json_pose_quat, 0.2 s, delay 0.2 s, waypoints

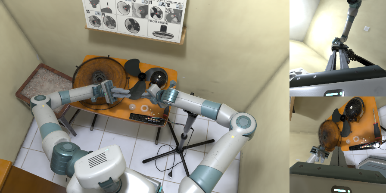R 571 119 942, 17 63 -75, -20 -73 -66, 1. L 526 202 977, 1 -86 50, -50 -44 -75, 13. Base. Camera -2 -182 2259, 39 20 -90, 41 -91 -3
{"right": {"position": [0.571, 0.119, 0.942], "rotation": [0.347, -0.928, 0.125, -0.042], "gripper": 0.001}, "left": {"position": [0.526, 0.202, 0.977], "rotation": [0.221, 0.131, -0.481, 0.838], "gripper": 0.013}, "base": [0.000, 0.000, 0.000]}

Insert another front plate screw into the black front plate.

{"right": {"position": [0.531, 0.104, 1.026], "rotation": [0.448, -0.849, 0.279, 0.017], "gripper": 0.002}, "left": {"position": [0.526, 0.160, 1.002], "rotation": [0.221, 0.130, -0.480, 0.839]}}
